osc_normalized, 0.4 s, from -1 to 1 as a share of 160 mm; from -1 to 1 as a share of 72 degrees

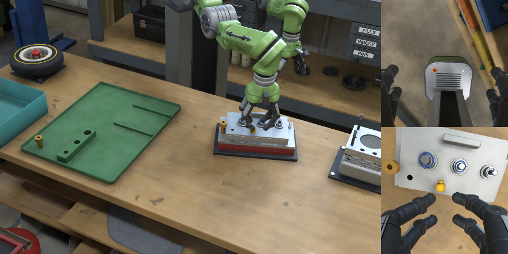R 640 -297 128, -5 3 -100, 47 88 0, 22, tips 18 -20 147, 18 19 147, -18 20 147, -18 -19 147. L 385 46 54, 0 0 -100, 0 -100 0, 126, tips 18 74 147, 18 -74 147, -18 -74 147, -18 74 147. Base. Camera 1514 -1118 984, -67 45 -60, 54 84 2

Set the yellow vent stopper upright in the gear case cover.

[-0.038, -0.031, -0.131, 0.062, 0.106, -0.050, 0.64, 0.000, 0.000, 0.000, 0.000, 0.000, 0.000, 0.000, 0.000, 0.000, 0.000, 0.000, 0.000, 0.002, 0.000, -0.001, 0.000, 0.000, 0.000, -1.00, 0.000, 0.000, 0.000, 0.000, 0.000, 0.000, 0.000, 0.000, 0.000, 0.000, 0.000, 0.000, 0.000, 0.000, 0.000]
